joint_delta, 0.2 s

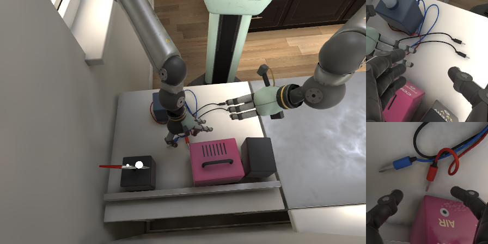R joints 107 21 -126 75 -54 21 21, 666 -145 812, 11 13 -98, -61 79 4, 67, tips 0 -44 143, 23 98 133, 0 41 144, -23 100 131. L joints 105 22 -105 68 -69 53 91, 587 30 955, -29 -57 -77, -63 72 -29, 60, tips 0 40 145, 23 -38 146, 0 -38 147, -23 -38 147. Torso joints 620. Base. Camera 940 -75 1470, -46 -12 -88, -15 99 -6

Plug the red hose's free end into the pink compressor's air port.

R495487496486495509494483t500510487i500505496m500491487r500503497 Lt500500500i500500500m500500500r500499500 B500500500
